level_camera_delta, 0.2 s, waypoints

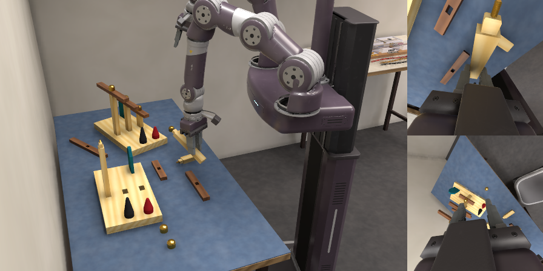R -87 481 1631, -29 94 17, 92 33 -22, 48. L -38 748 1268, 2 100 -2, 61 0 79, 25. Base. Camera 845, 0 48 88, 100 1 0

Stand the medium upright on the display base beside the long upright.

R500500500500500500500 L465488505509490515475 B500500500
